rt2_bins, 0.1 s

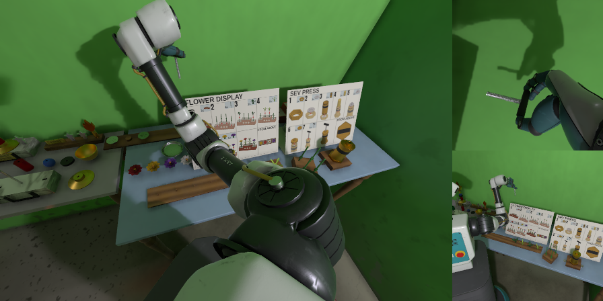R 561 -507 395, 12 -82 -56, 99 14 0, 45, tips 15 18 124, 25 85 125, 6 72 124, -10 43 56, -22 42 51. Base. Head -56 47. Camera 78 -85 622, 32 -56 -77, -83 -56 5

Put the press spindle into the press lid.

0 128 128 128 128 128 128 176 128 128 128 128 128 128 128 128 128 128 128 128 128 128 128 127 127 123 128 128
